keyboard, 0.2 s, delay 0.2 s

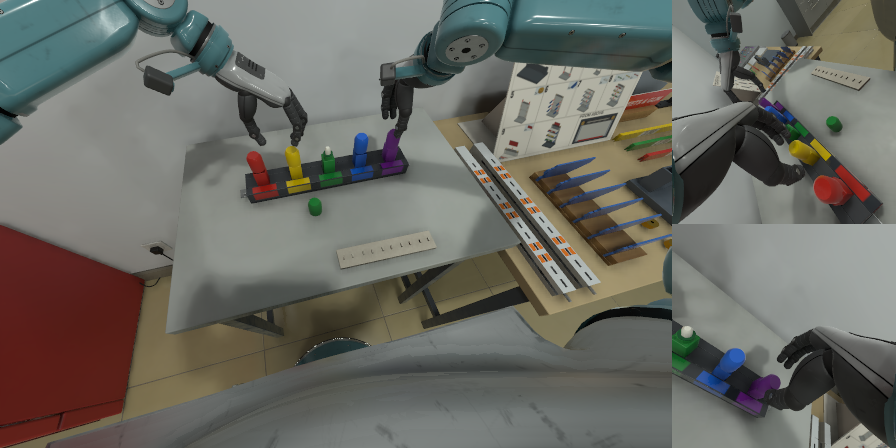R 118 293 408, 1 100 -1, -14 1 99, 45, tips 14 17 124, 24 77 125, 7 77 125. L -111 288 354, -1 100 1, -99 -1 -11, 45, tips 16 -17 124, 23 -77 126, 6 -76 126. Base. Camera 423, 0 87 50, 100 0 0

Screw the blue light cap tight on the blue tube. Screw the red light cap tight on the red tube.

R> a8 r3 s2 q19 L> a13 r2 s4 q18
